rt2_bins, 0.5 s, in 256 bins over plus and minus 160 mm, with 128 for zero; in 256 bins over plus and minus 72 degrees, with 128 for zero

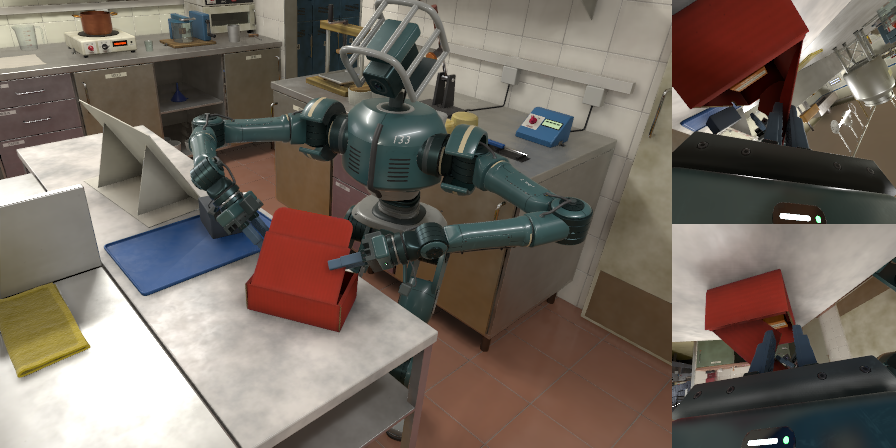R 476 -110 110, -10 70 -71, -99 -15 -1, 25. L 497 79 127, 46 -83 -32, 69 11 71, 7. Base. Camera 1304 500 751, -77 -40 -50, -48 88 3

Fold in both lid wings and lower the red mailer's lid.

0 118 111 177 109 107 125 196 128 128 128 128 128 128 255 128 128 128
